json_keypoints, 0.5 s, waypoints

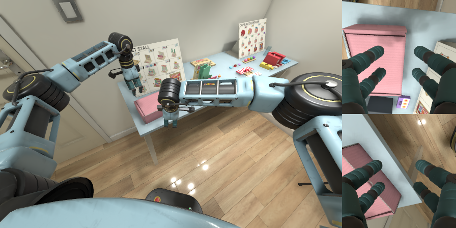R 449 84 870, 29 4 -96, -95 -11 -30, 45, tips 19 -30 131, 19 30 131, -19 30 131, -19 -30 131. L 564 308 915, 0 0 -100, 69 72 0, 40, tips 19 28 131, 19 -28 131, -19 -28 131, -19 28 131. Base. Head 12 51. Camera 126 19 1309, 61 13 -78, 21 -98 0
{"right": {"points": [414.0, 79.3, 984.6, 479.9, 87.4, 879.5, 418.6, 80.0, 860.4], "thumb": [18.6, -30.4, 131.0], "index": [18.6, 30.4, 130.8], "middle": [-18.6, 30.2, 130.9], "ring": [-18.6, -30.2, 130.8]}, "left": {"points": [564.1, 308.5, 1035.5, 585.1, 329.6, 915.4, 543.6, 286.2, 915.5], "thumb": [18.6, 28.2, 130.9], "index": [18.6, -28.1, 130.7], "middle": [-18.6, -28.1, 131.1], "ring": [-18.6, 28.2, 130.7]}, "base": [0.0, 0.0, 0.000], "head": [0.208, 0.891]}

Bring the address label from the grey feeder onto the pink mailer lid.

{"right": {"points": [414.4, 78.7, 984.0, 481.0, 86.8, 879.3, 419.3, 79.4, 859.8], "thumb": [18.6, -30.6, 131.1], "index": [18.6, 30.8, 130.9], "middle": [-18.6, 29.7, 130.8], "ring": [-18.6, -30.5, 130.8]}, "left": {"points": [565.0, 307.7, 1034.9, 586.1, 329.1, 914.9, 544.6, 285.2, 915.0], "thumb": [18.6, 29.1, 130.9], "index": [18.6, -28.5, 130.8], "middle": [-18.6, -27.7, 131.2], "ring": [-18.6, 28.6, 130.5]}, "base": [-13.4, 18.6, -0.059], "head": [0.207, 0.891]}
